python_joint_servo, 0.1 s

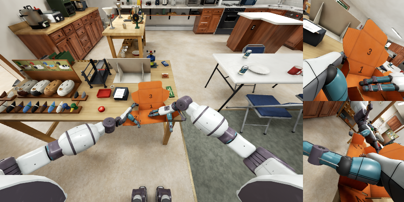R joints 32 39 -43 105 62 -60 -52, 564 -100 806, 22 -2 -98, 8 100 -1, 119, tips 154 11 55, 33 175 123, 7 168 144. L joints 29 52 -59 103 132 0 -13, 560 80 835, 5 -91 -41, -100 -5 -1, 119, tips 20 45 129, 28 -159 131, 6 -160 131. Torso joints 558. Base. Head 0 50. Camera 118 0 1534, 64 0 -77, 0 -100 0
right.servo_j([0.559, 0.680, -0.756, 1.828, 1.087, -1.046, -0.902])
right.gripper.move(0.119)
right.move_thumb(0.154, 0.011, 0.055)
right.move_index(0.033, 0.175, 0.123)
right.move_middle(0.007, 0.168, 0.144)
left.servo_j([0.499, 0.900, -1.032, 1.794, 2.299, -0.005, -0.220])
left.gripper.move(0.119)
left.move_thumb(0.020, 0.045, 0.129)
left.move_index(0.028, -0.159, 0.131)
left.move_middle(0.006, -0.160, 0.131)
torso.move(0.558)
base.move(0.000, 0.000, 0.000)
head.move(-0.001, 0.872)

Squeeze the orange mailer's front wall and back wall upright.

right.servo_j([0.575, 0.671, -0.776, 1.822, 1.051, -1.082, -0.879])
right.move_thumb(0.154, 0.010, 0.055)
right.move_middle(0.007, 0.173, 0.140)
left.servo_j([0.506, 0.899, -1.040, 1.795, 2.297, 0.004, -0.222])
left.move_thumb(0.021, 0.042, 0.131)
left.move_index(0.030, -0.159, 0.131)
left.move_middle(0.006, -0.158, 0.133)
